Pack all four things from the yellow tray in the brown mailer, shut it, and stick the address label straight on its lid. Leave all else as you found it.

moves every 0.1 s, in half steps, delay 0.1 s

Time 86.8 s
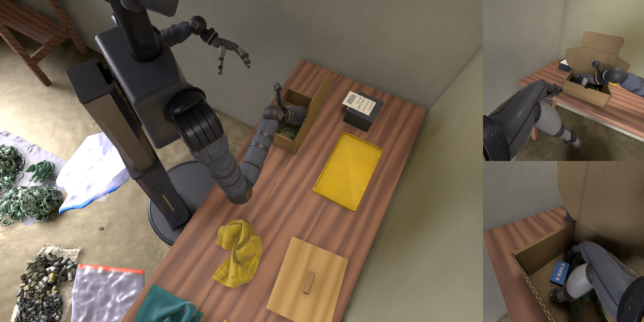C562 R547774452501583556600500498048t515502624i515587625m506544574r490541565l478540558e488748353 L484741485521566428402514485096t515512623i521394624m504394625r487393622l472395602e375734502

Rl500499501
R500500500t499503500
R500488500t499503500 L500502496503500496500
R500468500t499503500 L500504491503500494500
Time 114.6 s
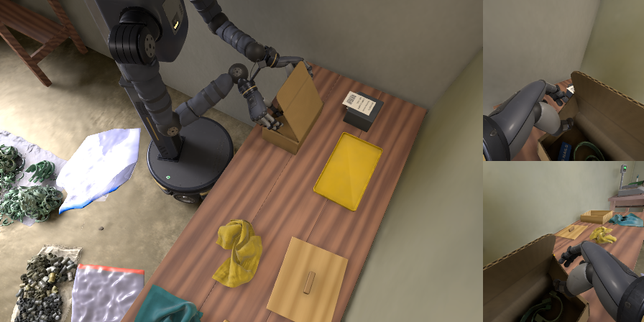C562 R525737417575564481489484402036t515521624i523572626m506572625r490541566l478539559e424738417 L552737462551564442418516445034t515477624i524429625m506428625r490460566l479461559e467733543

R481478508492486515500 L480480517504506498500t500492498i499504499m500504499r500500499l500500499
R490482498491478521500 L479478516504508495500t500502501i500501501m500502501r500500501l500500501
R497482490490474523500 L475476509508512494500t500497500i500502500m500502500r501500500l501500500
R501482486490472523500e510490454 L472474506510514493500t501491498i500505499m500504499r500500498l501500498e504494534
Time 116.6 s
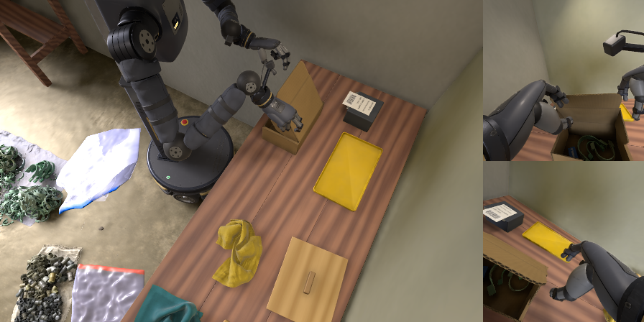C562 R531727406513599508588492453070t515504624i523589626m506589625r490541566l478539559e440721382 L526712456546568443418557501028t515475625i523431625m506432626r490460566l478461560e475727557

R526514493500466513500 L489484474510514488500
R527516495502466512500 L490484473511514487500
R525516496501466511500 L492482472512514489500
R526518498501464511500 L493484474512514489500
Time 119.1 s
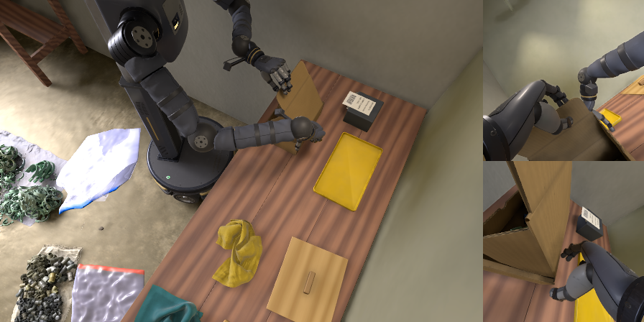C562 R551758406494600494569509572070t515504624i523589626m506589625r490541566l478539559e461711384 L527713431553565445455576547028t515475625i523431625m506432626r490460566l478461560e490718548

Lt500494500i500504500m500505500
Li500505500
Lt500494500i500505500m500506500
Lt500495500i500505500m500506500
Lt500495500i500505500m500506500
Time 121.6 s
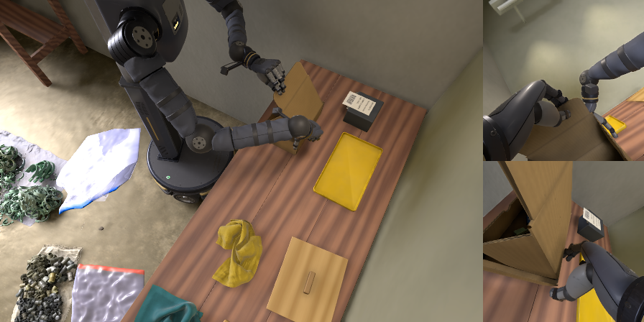C562 R549757408494600494569509571070t515504624i523589626m506589625r490541566l478539559e459712383 L524715433559552438463585537000t516460625i524445626m506448626r490459557l478459552e482724551

R500500500i501500500 L486544512476500476500r500499499l500499499e450526508
L492550506476500476500e478512501
L499554503476500476500t500490496i498509497m500508496r500498499e500502491
Ri502498500 L505556497476500476500
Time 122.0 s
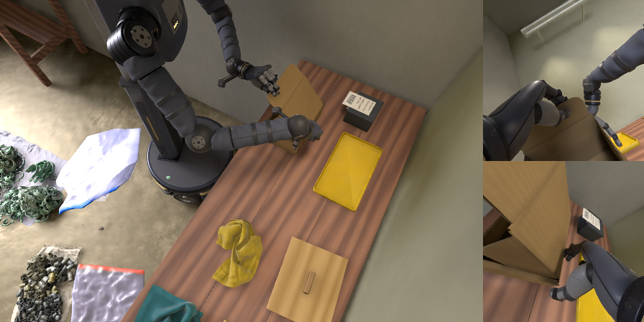C562 R549757407494600494570509571071t515504624i522591625m506589625r490541566l478539559e459711383 L521722435567528431480596520000t516457624i524443626m506446626r490458556l478458551e471730552

L512556493479500477500t500492497i498509497
L516548492483500482500
Ri506496500 L516538492489500488500
Ri506495500 L512522493494500494500
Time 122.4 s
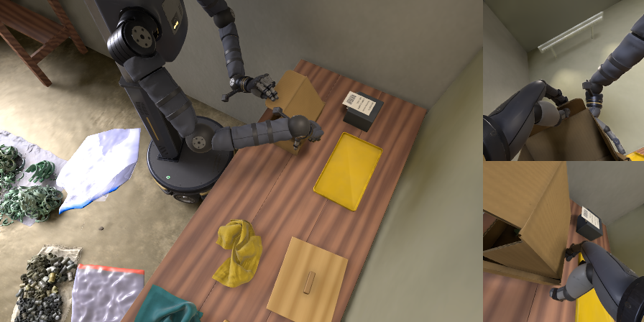C562 R550757407494600494571509570071t515504624i520592625m506589625r490541566l478539559e460711383 L521730435570506428496600504000t516457624i524443626m508443627r490457556l478458551e474730547

Lt501490496i499506498m498510496
Ri504496500
L506504499501500502500
hold
hold
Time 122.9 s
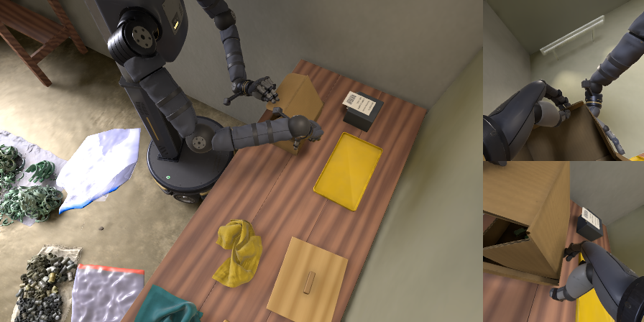C562 R550757407494600494570508571070t515504624i524590625m506589625r490541566l478539559e459712383 L521731434569503428498600502000t516459624i524445626m507444627r490457556l478458551e474729544

R497496506489500506500 L502510504505500504500t501490497i499503499m499508497
R497494511479502511500i503496501 L498516505508500507500t500496499i500501500m500503499
R498492513478504514500 L500518504509500509500t500501500i500499500m500499500
R498492513476504515500i502496501 L505520502510500511500t500502500i500499500m500499500
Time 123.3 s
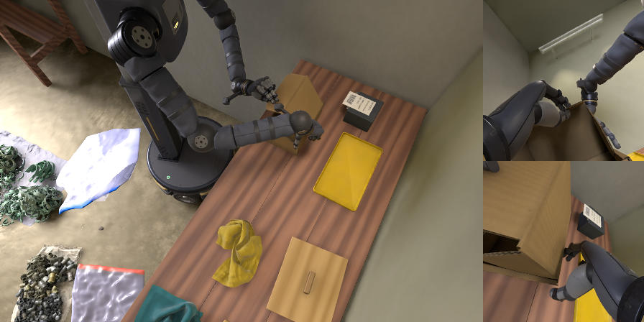C562 R550756407490599486571517568070t515504624i524589625m506589625r490541566l478539559e462710384 L521732435569506428496600504001t515459624i524444626m507443627r490457556l478458551e474730545

R500494513473504517500 L509522500514500513500t500503499i500498499m500498499
R500492513471506518500 L509522500516500517500t500503499i500497499m500498499
R499492516469508519500 L509524500518500517500t500510499i500490499m499493498r500501502l500501501
R499494516469508519500 L511524499519498519500t500521499i501482498m499486497r500502506l501502505
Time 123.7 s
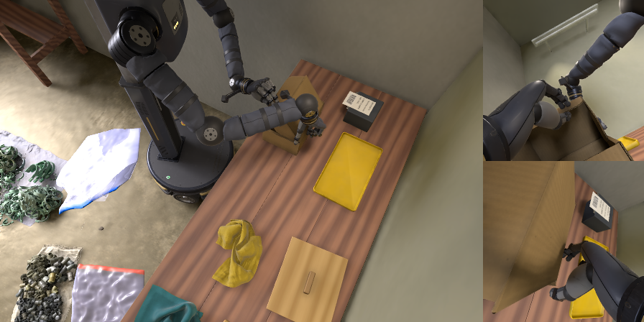C562 R550754409478592468572537559070t515504624i524589626m506589625r490541566l478539559e469707388 L521736435568518429488598513012t515464624i525440626m508435627r490457556l478458551e472730548

R500496518469510519500 L510520497519498519500t500525499i499482499m498485496r500502504l500501504
R502496517468510517500i501497500 L508518498518500517500t500515500i499490500m498487497r500502507l500501503
R501496515472512515500 L504520503516500517500t500504501l501501505
R500498513477516512500i501498499 L501520506515500515500t500497501m499498500r500501505
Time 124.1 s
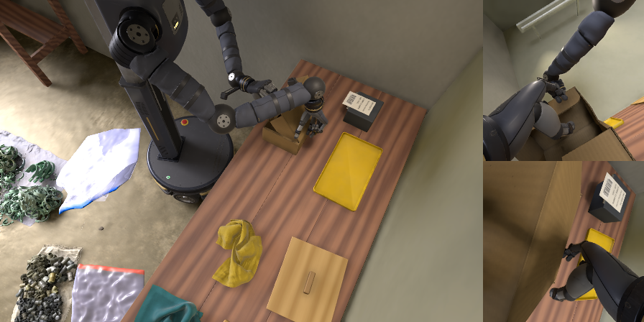C562 R550752411464579450570558541070t515504624i524588626m506589625r490541566l478539559e478702397 L522741435565536433476593526052t515487623i524422625m506418623r490459561l478460555e470731551

R500498513479518511500 L498522505514500513500m499503501
R500498513482518509500i501499499 L498522505514500513500m499506501
R498500510492518502500i501499500 L497524506511500512500m499508502
R495502507501518493500 L495524507506500508500m500509502
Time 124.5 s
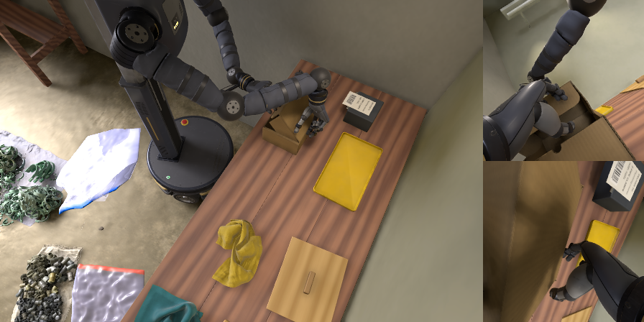C562 R550751413451567444569569521070t515504624i524588625m506589625r490541566l478539559e484698406 L521745436561548437467588535051t515484624i524422625m506414623r490460566l479461559e466732552

R492502502505518488500 L494526506506500506500m500508502
R492502502506516486500 L495524503506500506500m500506501
R492504502504514486500i501499501 L497524504506500506500m500504501
R493504504504512486500 L496522505m501502501
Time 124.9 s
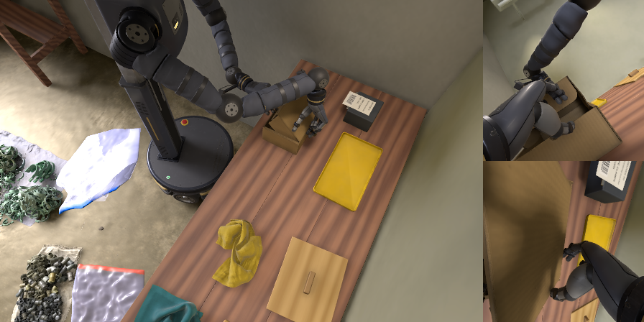C562 R548751414450572452577562513070t514504624i524589625m506589625r490541566l478539559e482701403 L519750437559553439463585538046t515484624i524422625m505423625r490460566l479461559e464733554

R493506504504512486500i500498501 L496522505504500503500m501500501
R492506502504510486500 L495522503
R492506502503508485500t504500500i500499500 L495524503502500504500m500498500
R492506502503508485500 L495522503502500504500m500497500
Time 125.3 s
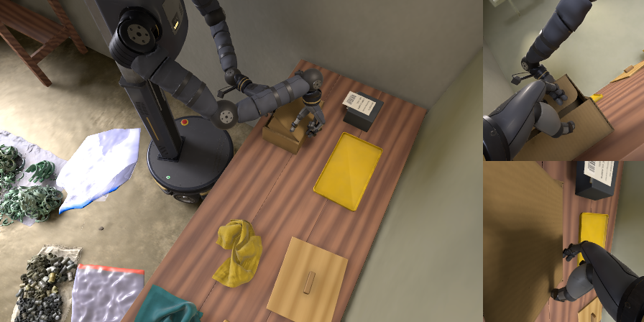C562 R548752414454578458584554507070t512504624i524588626m506589625r490541566l478539559e478704400 L518755438558556440461583540045t515484624i524422625m506426625r490460566l479461559e463733554

R492508502503506485500t505500500 L495516503m500497500
R492508502503506485500t506500500 L495510503m500496500
R491510500503506485500i500500499 L496508502m500495501
R491510500504504486500t508501501i500501499 L498506501m500494501
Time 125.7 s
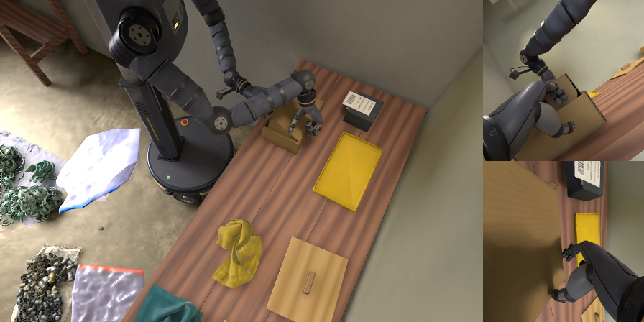C562 R547752415461584462590544504070t511504624i524588626m506589625r490541566l478539559e473708396 L516759439557557441460582541045t515484624i524422625m506426625r490460566l479461559e462734554

R492510502503502492500t509501501 L498502501m500494501
R494508501t510501501i499501500 L501500502m500494501
Rt510500501 Lm500494501
Rt511500501
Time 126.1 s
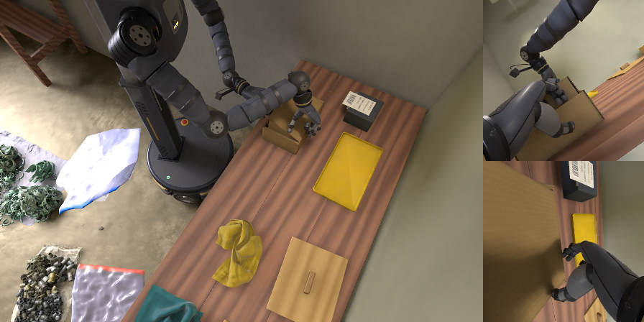C562 R546753415465586463592538503069t512505624i524589625m506589625r490541566l478539559e471710395 L515760440557557441460582541046t515484624i524422625m506424625r490460566l479461559e462734555

L503494501m500494501
Rt512500500 L497478508503498501500
L491458518504498503500
L495442525505496504500m500496501
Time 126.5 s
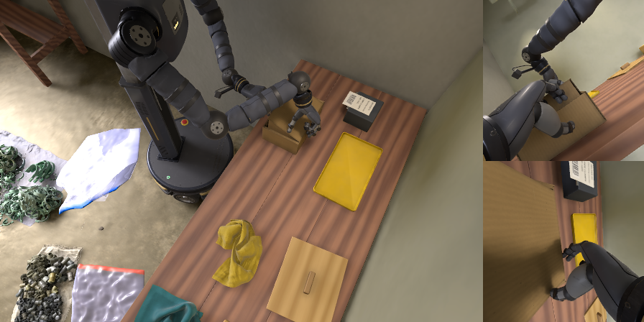C562 R546753414465586464592539503071t516504625i523589625m506589625r490541566l478539559e470710395 L515757441557558442459581542048t515484624i524422625m506420625r490460566l479461559e461734556

L505436527506496506500m500501500
L532444517506498508500m500504500
Rt502505500 L557460509508498507500
Rt501505501 L564488500507496505500
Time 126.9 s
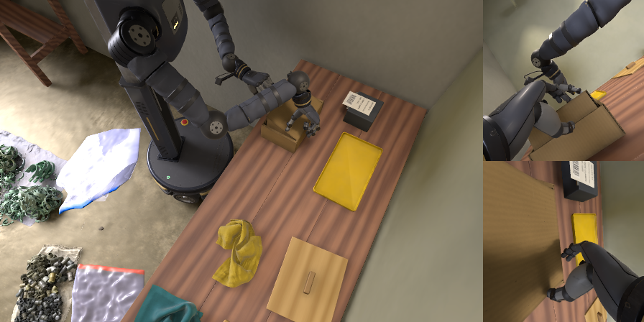C562 R546753415465586464592538503073t520501624i523589625m506589625r490541566l478539559e470710394 L519744446555564446455577545048t515484624i524422625m506420626r490460566l479461559e461732561

Rt500506501 L555514498505498504500e536488490
Rt500507501 L526532502502500504500e508498494
Rt499508500 L497542506e478510498
R497504499501500497500t499507500 L486544507e468514499
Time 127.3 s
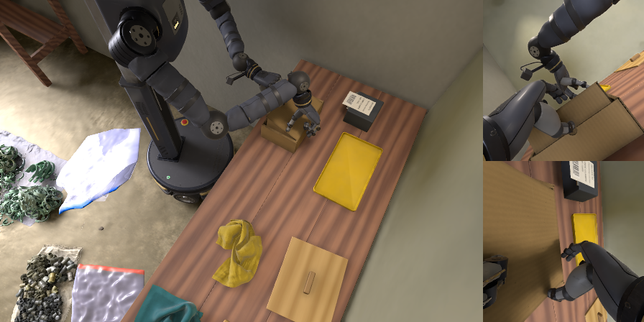C562 R546753415465586464592538503072t519502625i523589625m506589625r490541566l478539559e470710395 L527749446553567449452574547047t515484624i524422625m506422626r490460566l479461559e468730560

R499504498t498505500 L489540506m500501499e471512497
R505496497t497499500 L491538505i500502500e477510494
R509488495t497497500 L495534503e481508494
R511486494t498496500 L496530502i500503500e486508494
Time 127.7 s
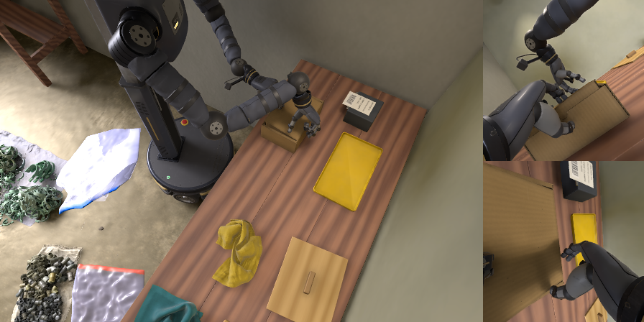C562 R546753414466587464593537503067t516507625i523589625m506589625r490541566l478539559e470710394 L525757448554567449452574546048t515484624i524421625m506421625r490460566l479461559e462732559

R509488495e509488495 L496526502m500503500e488506495
R505492497 L496516502i500503500
L498506501
Li500503500
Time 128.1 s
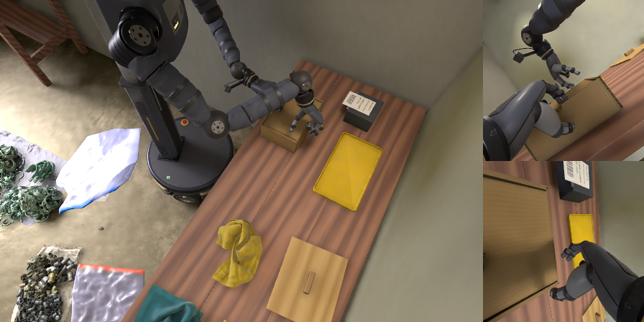C562 R548751413466587464593537503070t515504625i523589625m506589625r490541566l478539559e471708394 L525761448554567448452574546048t515484624i524422625m506421626r490460566l479461559e460733558

Lm500504499
R499498498t500496500i501504500m500504500 L498498501
R495490496505500497500t500487499i501513500m500513500 L495480503500498500500
R491482491512498493500t500484498i500515499m500516500 L492462506501496497500m500503499
R485474485519498488500 L490458507498488492500i500499500m500499500
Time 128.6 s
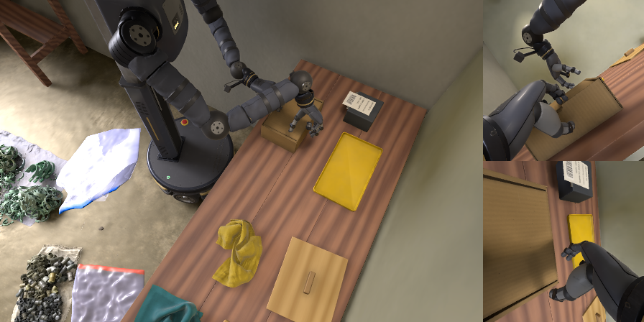C562 R548750413467588465593536504079t515500625i524594625m506594625r490541566l478539559e471708392 L524759448554567449451574546045t515484624i524424625m506424625r490460566l479461559e459733559

R483466480524498485500t500494499i500505499m500506500 L490466507496480484500
R479464477526496484500i500502500 L492470506497474481500i500498500m500498501
R479464477527496483500 L497470506500470482500
R482464478528496485500 L502464508503468485500
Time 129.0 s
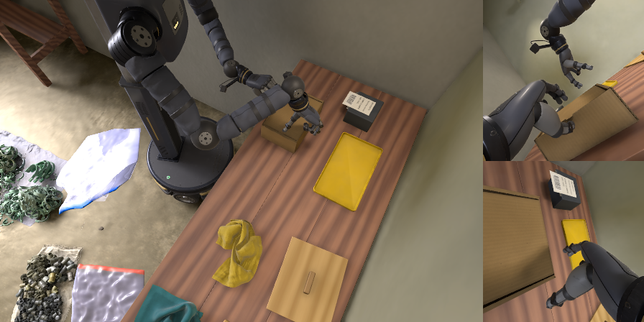C562 R544743410477595480596525511096t515487623i524606624m506606625r490541566l478539559e462710384 L523751450567560456453580538046t515484624i524423625m506423625r490460566l479461559e453735557

R483466480527496486500 L507458510508468489500
R483466480526498484500 L517450511514472497500e488508461
R483466480527498483500 L531444511521474505500e503504458
R483468480528496485500 L547442511524482512500e523500458
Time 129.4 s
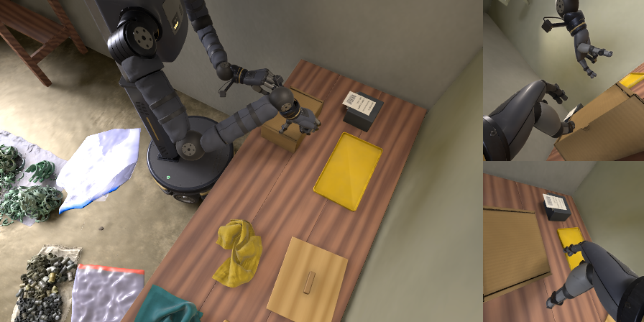C562 R541736406490599500598510517096t515488623i524606624m506606625r490541566l478539559e451711376 L525742453579557477451581532047t515484624i524422625m506422625r490460566l479461559e448738549

R482468478527496486500 L561442513527490517500e548492463
R483468480526496484500 L577448513525498521500e574482472
R483468480527496483500 L590456511519504524500e593472483
R483470480528496485500 L597468512511510521500
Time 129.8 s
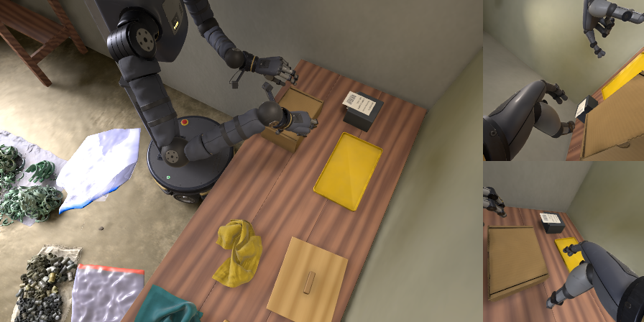C562 R537728402502598520598494521096t515488623i524606624m506606625r490541566l478539559e440711370 L539730456573569495439568541047t515484624i524422625m506422625r490460566l479461559e458736541

R483470480527496486500 L600480513502512517500
R483468480526498484500 L602490514493512513500
R483468480527498483500 L602500514486512507500
R481468481527496483500 L601510515480512504500
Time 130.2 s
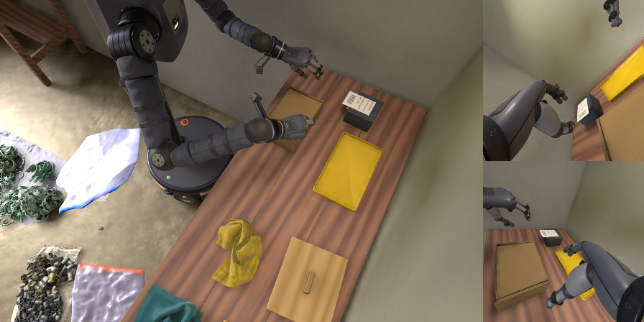C562 R534721398513591540595477520096t515488623i524606624m506606625r490541566l478539559e431712368 L560725459562578492434557549047t515484624i524422625m506422625r490460566l479461559e477728541

R483470480527496486500 L601516515475512500500
R483470480527496486500 L598520514471512497500
R483472482524496485500 L591526513469512494500
R487478484519498488500 L572524512476510492500
